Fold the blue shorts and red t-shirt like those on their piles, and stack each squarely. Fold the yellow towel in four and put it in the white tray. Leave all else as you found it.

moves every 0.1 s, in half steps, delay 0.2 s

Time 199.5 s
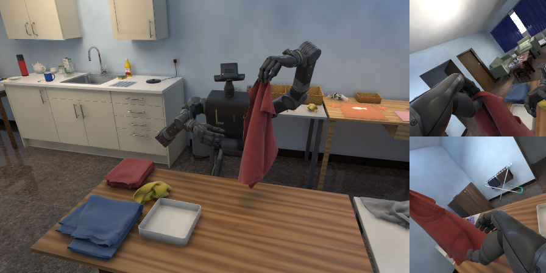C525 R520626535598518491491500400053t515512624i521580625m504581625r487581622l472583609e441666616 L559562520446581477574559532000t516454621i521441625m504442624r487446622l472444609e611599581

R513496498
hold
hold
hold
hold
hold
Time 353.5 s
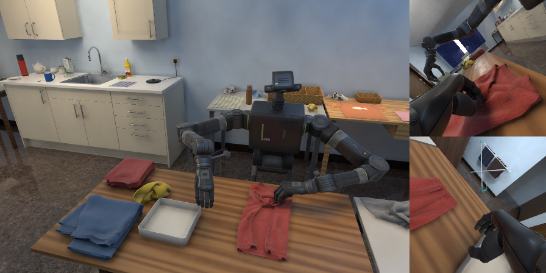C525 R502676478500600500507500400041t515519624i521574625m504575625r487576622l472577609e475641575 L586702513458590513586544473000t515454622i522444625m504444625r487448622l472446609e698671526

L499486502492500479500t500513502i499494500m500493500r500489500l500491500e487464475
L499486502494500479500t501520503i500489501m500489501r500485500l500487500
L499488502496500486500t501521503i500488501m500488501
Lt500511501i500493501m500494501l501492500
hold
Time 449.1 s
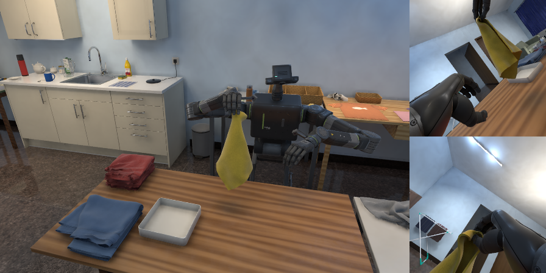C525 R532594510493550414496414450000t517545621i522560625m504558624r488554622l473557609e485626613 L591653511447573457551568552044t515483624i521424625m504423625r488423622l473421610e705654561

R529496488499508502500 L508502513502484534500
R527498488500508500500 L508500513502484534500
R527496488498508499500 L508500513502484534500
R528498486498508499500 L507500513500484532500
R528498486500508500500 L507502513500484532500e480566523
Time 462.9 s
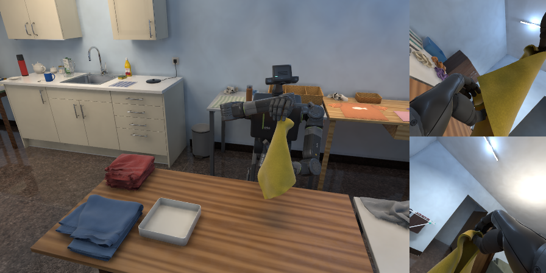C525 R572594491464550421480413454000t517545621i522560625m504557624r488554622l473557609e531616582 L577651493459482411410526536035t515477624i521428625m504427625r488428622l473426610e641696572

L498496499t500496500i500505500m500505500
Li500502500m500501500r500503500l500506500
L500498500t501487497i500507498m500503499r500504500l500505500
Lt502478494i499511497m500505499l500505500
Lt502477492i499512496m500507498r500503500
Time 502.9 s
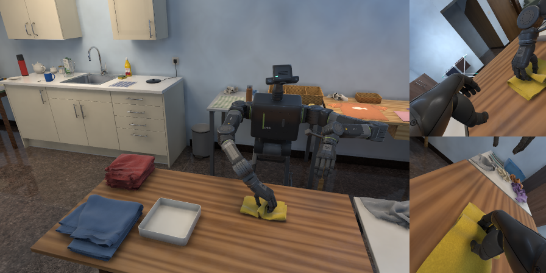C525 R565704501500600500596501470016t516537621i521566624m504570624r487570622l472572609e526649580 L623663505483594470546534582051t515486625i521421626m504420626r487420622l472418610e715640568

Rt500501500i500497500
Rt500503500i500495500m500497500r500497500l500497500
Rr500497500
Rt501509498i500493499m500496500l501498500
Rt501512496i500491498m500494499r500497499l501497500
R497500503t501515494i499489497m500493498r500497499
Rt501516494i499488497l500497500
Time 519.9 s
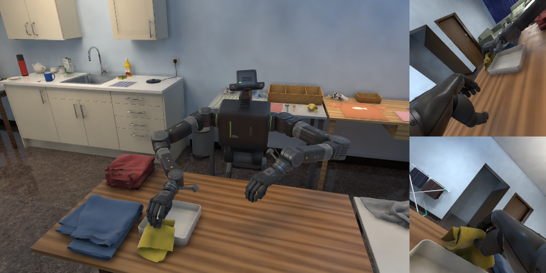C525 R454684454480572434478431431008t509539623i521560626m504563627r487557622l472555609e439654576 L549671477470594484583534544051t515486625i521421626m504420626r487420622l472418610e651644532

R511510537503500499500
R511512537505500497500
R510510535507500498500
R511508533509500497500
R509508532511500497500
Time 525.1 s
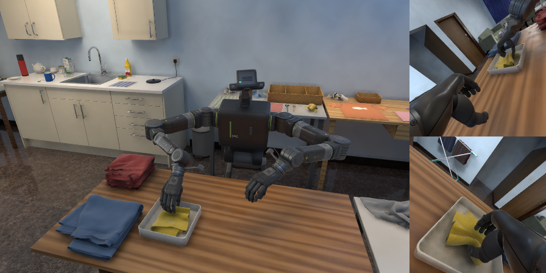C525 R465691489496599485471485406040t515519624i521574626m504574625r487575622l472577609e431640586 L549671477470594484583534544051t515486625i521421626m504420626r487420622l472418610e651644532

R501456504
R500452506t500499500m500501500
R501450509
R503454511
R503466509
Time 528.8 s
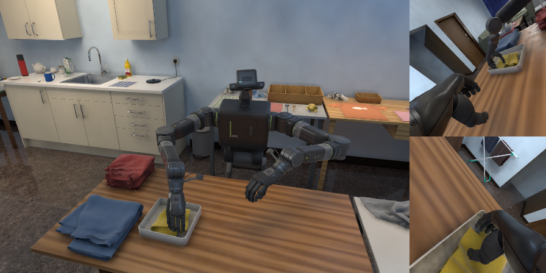C525 R473699470500600510507510401051t515514624i521580625m504580625r487580622l473583609e449644565 L549671477470594484583534544051t515486625i521421626m504420626r487420622l472418610e651644532

R499504502
hold
Rt500501500
hold
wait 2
R499498504t500503500i500498500m500498500r500498500l500498500
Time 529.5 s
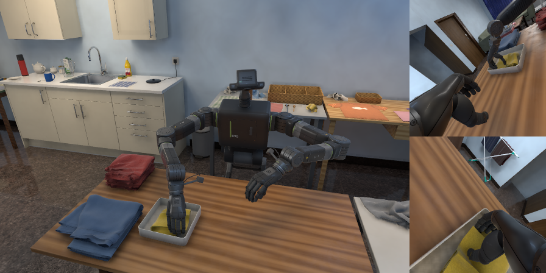C525 R473701470500600510507510401051t515514624i521579625m504579625r487580622l473583609e449645565 L549671477470594484583534544051t515486625i521421626m504420626r487420622l472418610e651644532

R500498506498500499500t501508500i500496500r500493500l500493500
R499498508t501517498i500491499m500495499
R499498508t502526494i499486497m500493498r500494500l500494500
R500498506502500501500t502524493i499486497m500491498r500495500l500495500e501492498
R500498506t501516495i500490498m500492499r500494500l500494500
R501498504502500501500t500504500i500496500r500494500l500494500
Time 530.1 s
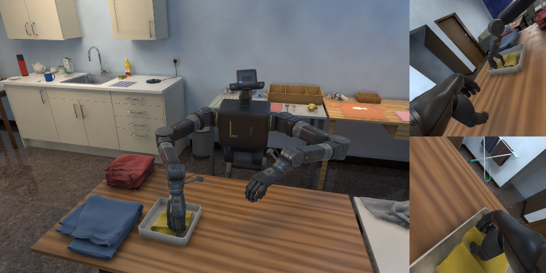C525 R473701472500600510507510401017t516537620i520566623m504572624r487572622l473574609e447644566 L549671477470594484583534544051t515486625i521421626m504420626r487420622l472418610e651644532

R500498506t499498503m500497501r500494500l500494500
R499498508502500501500t499495503i500500501r500495500l500495500
Rt499495502m500499501r500496500l500496500
R500498506504500501500t499494502i500502501r500499500l500499500
R500498506t499490503i500503502m500500501r500502500l500503500
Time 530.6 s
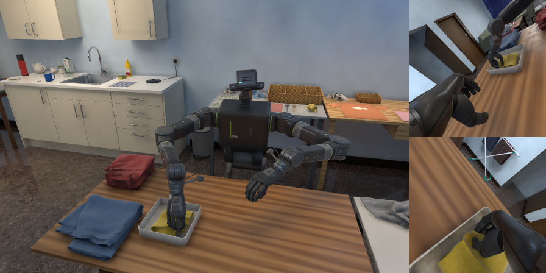C525 R473701473499599511506511401012t516538622i521563624m504566624r487564622l473566609e447643566 L549671477470594484583534544051t515486625i521421626m504420626r487420622l472418610e651644532

R500498506504500499500t499489503i500503501
R498498508t500494502i500500501m500498501r500501500l500501500
R498498506504500499500t500503500i500498500m500499500r500495500l500495500
R500498506504500501500t501512497i500494499m500498499
R500498506504500501500t502520494i500490497m500495498r500495500l500495500
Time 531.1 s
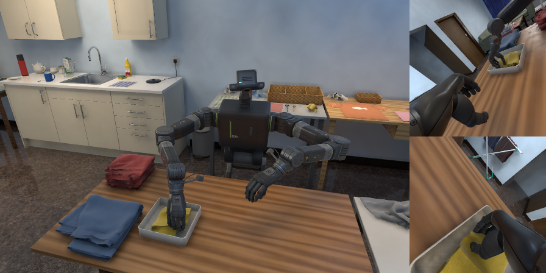C525 R473701474499599515506515401021t515529624i521565626m504565626r487565622l472567609e448643566 L549671477470594484583534544051t515486625i521421626m504420626r487420622l472418610e651644532

R500498506506500500500t502522492i500489496m500494498
R500498506506500500500t502518493i500491497r500498500
R501498504506500500500i500491497m500496499l500499500
Rr500498500l500498500
Rt501513495m501496499
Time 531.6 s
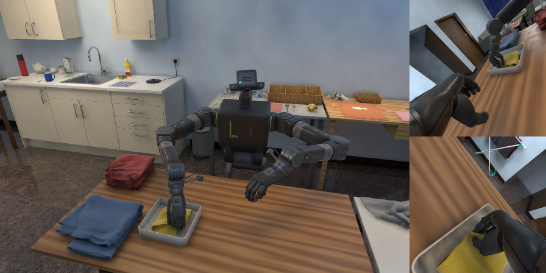C525 R473701475499598519506519402004t516542621i521560624m504562624r487560622l472562609e449643565 L549671477470594484583534544051t515486625i521421626m504420626r487420622l472418610e651644532

Rt501511496i499492498r500498500
Rt502515494i499490497m501495499l500499500
Rt502516493i499489496m500494498r500498499l500499500
Rt502517493
Ri499488496r500498500l500499500
hold
Rt502517492m500494498l500499500
Rr500498499
Rt502518492
Rl500499500
Ri500487496
Rm501494498
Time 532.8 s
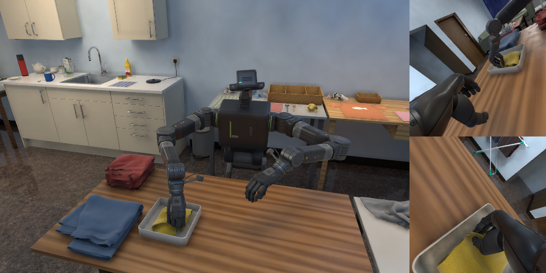C525 R473701475499598520506520402003t516542622i521559625m504560625r487556622l472557609e449643565 L549671477470594484583534544051t515486625i521421626m504420626r487420622l472418610e651644532

hold
R499500504t502519492i499487495m500493498r501498500
Rl500499500
hold
R499498502i499486495m501493497r500498500
Rt502520491
hold
R499492504497500501500
R498484506494500500500
R498476508490500499500
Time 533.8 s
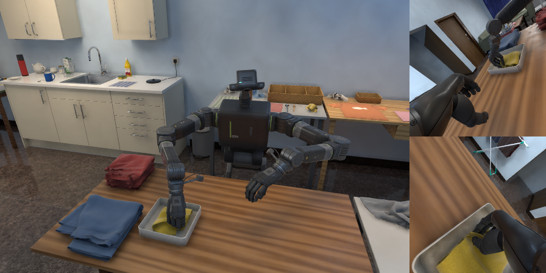C525 R472701475499598520506520402002t516542623i521559625m504560625r487555622l472556609e449642565 L549671477470594484583534544051t515486625i521421626m504420626r487420622l472418610e651644532

R498470508488500498500l501499500
R497464510485500500500
R497462510485500500500
R496462511484500499500
R494460513482500498500
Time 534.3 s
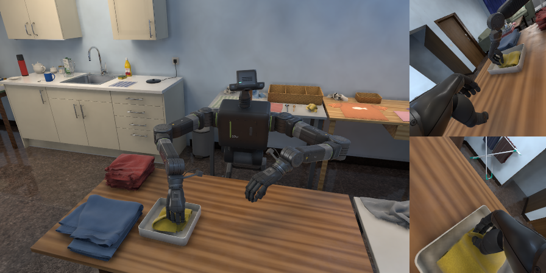C525 R472695476499599510506511401002t516542623i521559625m504560625r487555622l473556609e443640570 L549671477470594484583534544051t515486625i521421626m504420626r487420622l472418610e651644532

R493456517480500498500e468486536
R492454518480500498500e470486536
R492454518480500498500e471488537
R493456517480500498500
R494464513484500499500
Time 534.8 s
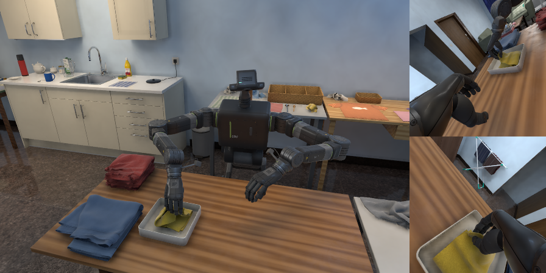C525 R470685479500600494506494400002t516543622i521560626m504560625r487555622l473555609e435637579 L549671477470594484583534544051t515486625i521421626m504420626r487420622l472418610e651644532

R496474511488500498500
R498484506
R499492504496500499500
hold
R501498503
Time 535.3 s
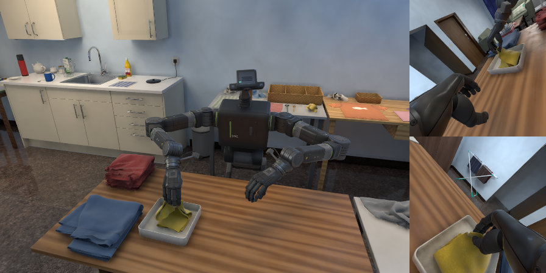C525 R469678481501599483506483402002t516543622i521560626m504560625r487555622l473555609e432637584 L549671477470594484583534544051t515486625i521421626m504420626r487420622l472418610e651644532

hold
hold
hold
hold
hold
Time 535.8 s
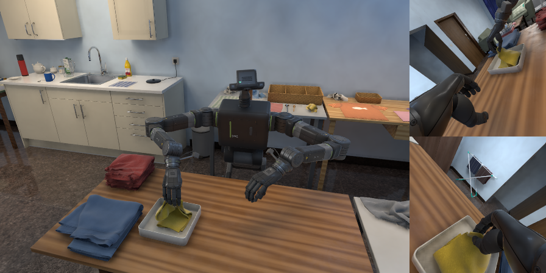C525 R469678481502598483506482402002t516543622i521560626m504560625r487555622l473555609e432637584 L549671477470594484583534544051t515486625i521421626m504420626r487420622l472418610e651644532

hold
R499484502497500501500 L501496503497500501500
R497468503494500500500 L503492503497498503500m500501500
R495448503487502500500 L505488504496496505500
R492436504484502499500 L506486506496496507500
R494428505482502498500 L505486506495496509500
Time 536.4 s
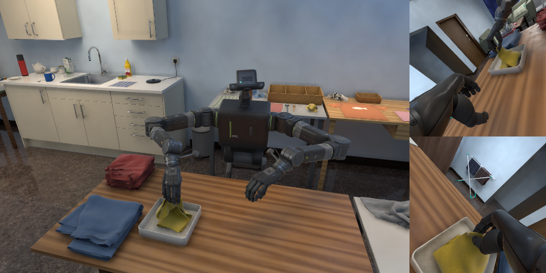C525 R468673481501598479506479402002t516543622i521560626m504560625r487555622l473555609e431636586 L549670477468593482582536544050t515486625i521421626m504421626r487420622l472418610e653644532

R492428504482502498500r500499499e490484520 L505486504495494509500t500499500i500501500
R495428503482502498500e493480515 L505486504496494507500
R493428502481502500500 L507486504496494507500
R493426502481502500500r500499500 L507484504496496507500
R494428505484502499500m500492497 L507486504496496507500r500501500l500501500
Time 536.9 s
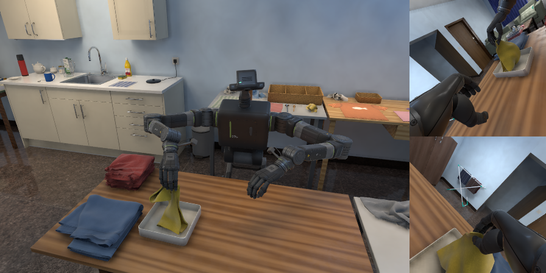C525 R467656480502593463504463407002t516543622i521560626m504560625r487554622l473555609e428632590 L550666478463590477577543546049t516485625i521421626m504421626r487420622l472418610e656645534

R494426505484502499500 L505486504495494509500
R495428503482502498500 L501486504495494509500i500501500
R497428501481502500500i499484494 L496484505495496509500t499499500m500501500
R501428503483502501500e500482506 L493482508496496507500
R505428504483504501500e504476501 L489484509496496507500
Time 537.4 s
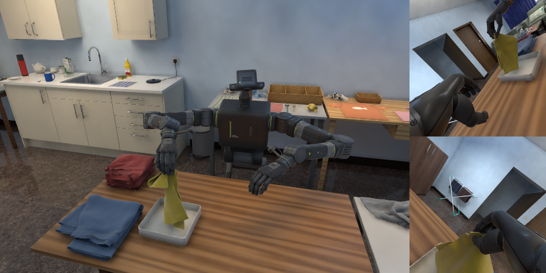C525 R465638480501586450502450414002t516544622i521560626m504560626r487554622l473555609e427629593 L550663478458586472572551548049t515485625i521422626m504421626r487421622l472419610e658646536

R506430502484504499500 L486484510494496506500i500501500r500501500l500501500
R508430501484504499500 L484484512493498508500t500499500
R506430500485506501500 L482482509493498508500m500501500
R508428502485506501500 L482482511495498509500
R506428502483506501500 L482484511496496507500r500501500
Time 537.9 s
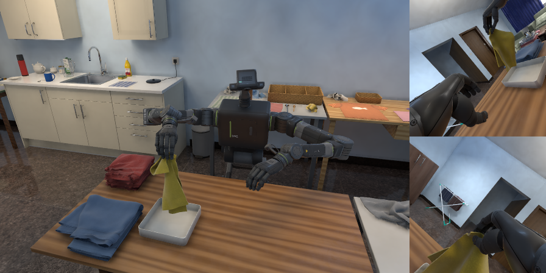C525 R466620479499579438499438421002t515544622i520561626m504560626r487554622l473555609e429624592 L547659480453582467567557547047t515484625i521423626m504422626r487422622l472420610e657647536

R506428502483504501500 L484484512494496506500
R506428502483504501500e509480492 L482484511493496508500t500499500m500501500l500501500
R506428502484504499500e511476493 L482484509493498508500e491510495
R508432502484506499500 L484484510496498507500e490508493
R508442502487504500500 L487484508496498507500e491506495
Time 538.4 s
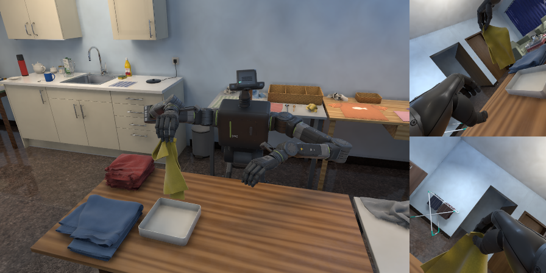C525 R467603479496569428496428431001t515544622i520561626m504560626r487554622l473555609e431620591 L542656482449577462562564546045t515483625i521423626m504423625r487423622l472421610e655651535

R506458502491502501500 L491490508496498505500
R501474503494502500500
L499496504
hold
hold
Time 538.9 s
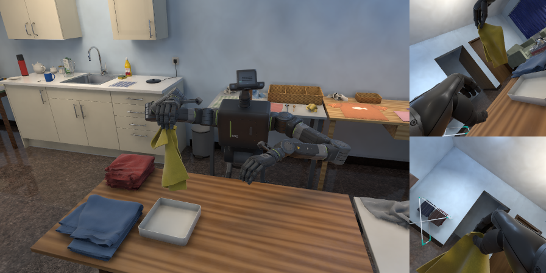C525 R468594479494564423495423436001t515544622i520561626m504560626r487554622l473555609e432617590 L540653483447574459559567545045t515483625i521423626m504424625r487423622l472421610e654652534

hold
hold
hold
hold
hold
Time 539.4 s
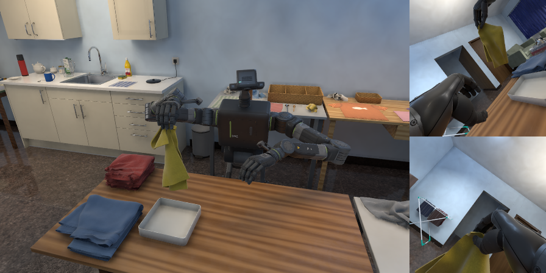C525 R468594479494564423495423436001t515544622i520561626m504560626r487554622l473555609e432618590 L540653483447574459559567545045t515483625i521423626m504424625r487423622l472421610e654652534

hold
hold
hold
R501496503
hold
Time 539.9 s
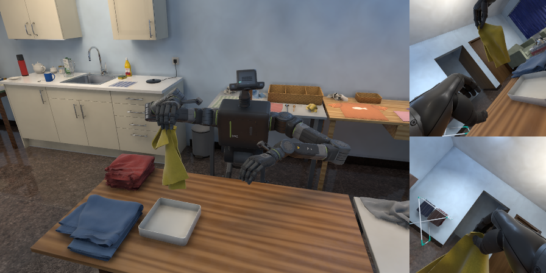C525 R468594479494564423495423436001t515544622i520561626m504560626r487554622l473555609e432618590 L540653483447574459559567545045t515483625i521423626m504424625r487423622l472421610e654652534

hold
hold
hold
hold
hold
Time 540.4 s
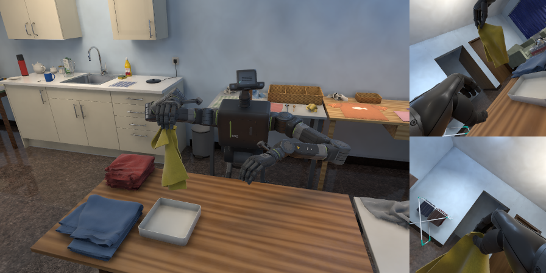C525 R468594479494564423495423436001t515544622i520561626m504560626r487554622l473555609e432618590 L540653483447574459559567545045t515483625i521423626m504424625r487423622l472421610e654652534

hold
B496503500
B488509500
B477516500
B468523500
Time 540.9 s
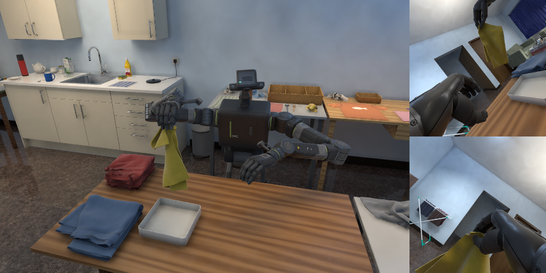C525 R469595479495564424494424436001t515544622i520561626m504560626r487554622l473555609e434618591 L541654484447575460559566545045t515483625i521423626m504424625r487423622l472421610e656652536

R512490510499500502500 B460529500
B454533500
B449537501
B447539501
B445540500
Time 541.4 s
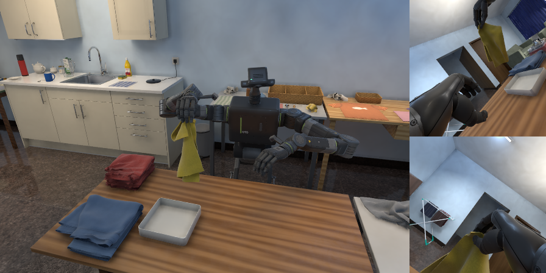C525 R491593497494564424495423436001t515544622i520561626m504560626r487554622l473555609e454617608 L562653501447574459559567545045t515483625i521423626m504424625r487423622l472421610e676651553

B446538500
B449536500
B454533500
B460529500
B468523500
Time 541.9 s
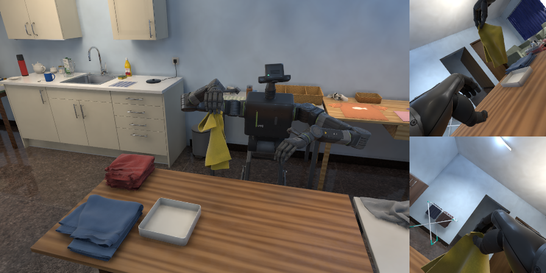C525 R517593519494564423495423436001t515544622i520561626m504560626r487554622l473555609e480617629 L588653523447574459559567545045t515483625i521423626m504424625r487423622l472421610e702652574

B476517500
B486510500
hold
hold
hold
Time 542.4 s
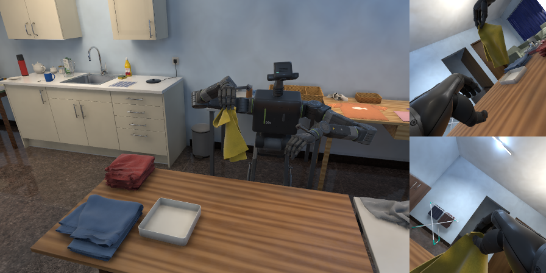C525 R527593528494564424495423436001t515544622i520561626m504560626r487554622l473555609e490617638 L599653532447574459559567545045t515483625i521423626m504424625r487423622l472421610e712652583

hold
hold
R505494506 L503496505
hold
hold
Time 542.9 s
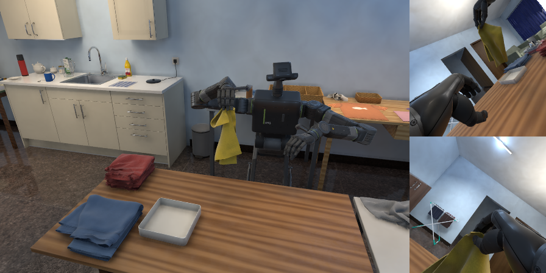C525 R527594527494564424495423436001t515544622i520561626m504560626r487554622l473555609e490617638 L598653531447574459559567545045t515483625i521423626m504424625r487423622l472421610e712652583

hold
hold
hold
hold
hold
